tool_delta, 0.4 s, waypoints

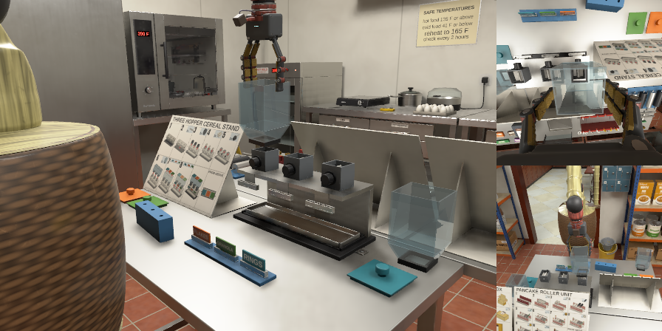R 43 45 1078, 0 100 10, -67 -7 74, 99. Base. Camera 435, 0 24 97, 100 2 0

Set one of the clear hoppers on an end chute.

R499499500500500500491 B500500500
